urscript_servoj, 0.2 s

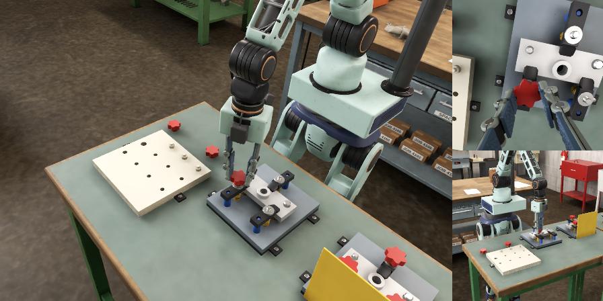R joints -2 25 4 118 -3 37 162, 451 43 971, 0 0 -100, -44 90 0, 34. Torso joints 423. Base. Camera 907 434 1543, -55 -53 -65, -73 68 7
servoj([-0.0338, 0.4407, 0.0783, 2.0520, -0.0503, 0.6513, 2.8329])
rq_move(192)
set_torso([0.423])
set_base([0.000, 0.000, 0.0000])

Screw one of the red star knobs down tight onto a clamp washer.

servoj([-0.0323, 0.4414, 0.0781, 2.0544, -0.0509, 0.6480, 2.8301])
rq_move(156)
